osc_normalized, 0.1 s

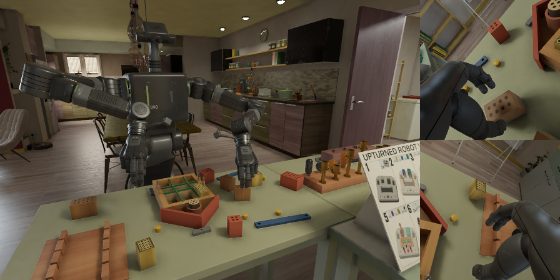R 430 -199 152, 0 -1 -100, 91 -42 0, 66, tips 15 6 125, 24 87 126, 6 87 126, -10 40 66, -21 40 59. L 503 165 79, 0 0 -100, -92 40 0, 53, tips 15 -13 125, 24 -81 125, 6 -81 125, -10 -40 66, -22 -39 59. Base. Camera 1147 -336 462, -84 47 -26, 49 87 -1

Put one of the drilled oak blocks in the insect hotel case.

[0.000, 0.000, 0.000, 0.000, 0.000, 0.000, -0.37, 0.000, 0.000, 0.000, 0.000, 0.000, 0.000, 0.000, 0.000, 0.000, 0.000, 0.000, 0.000, 0.000, 0.000, 0.000, 0.000, -0.004, -0.020, 0.000, 0.000, 0.000, 0.04, 0.000, -0.039, 0.000, 0.000, 0.029, 0.000, 0.000, 0.028, 0.000, 0.000, 0.000, 0.000, 0.000, 0.000, 0.000, 0.000, 0.000, 0.000]
